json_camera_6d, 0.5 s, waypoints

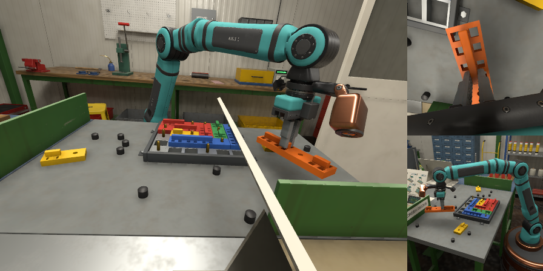R 217 17 497, -7 92 39, 87 -14 47, 11. Camera 303, 7 -92 -39
{"arm": {"position": [0.217, 0.017, 0.497], "rotation": [-0.481, -0.376, 0.792, 0.874, -0.136, 0.467], "gripper": 0.011}}

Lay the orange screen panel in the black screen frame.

{"arm": {"position": [0.160, 0.002, 0.522], "rotation": [0.390, -0.339, 0.856, 0.918, 0.218, -0.332], "gripper": 0.000}}
